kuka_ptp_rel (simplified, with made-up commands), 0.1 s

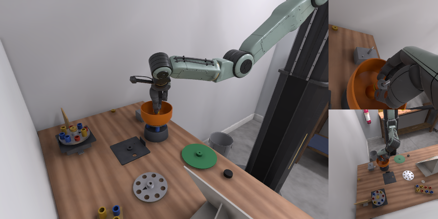R joints -3 43 56 -36 -113 105, 699 -82 1014, 0 0 -100, -38 -93 0, 19, tips 20 37 148, 30 76 150, 7 75 149, -14 52 67. Torso joints 783. Base. Camera 922 596 1401, -31 -82 -48, -94 34 3

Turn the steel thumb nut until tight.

PTP_REL {A1 -0.01, A2 0.02, A3 -0.05, A4 0.00, A5 0.02, A6 0.02}
GRIP(5.4)
SET_thumb({thumb_x -2.0, thumb_y -16.0, thumb_z 5.0})
SET_index({index_x 2.0, index_y 9.0, index_z 2.0})
SET_middle({middle_x 0.0, middle_y 6.0, middle_z 2.0})
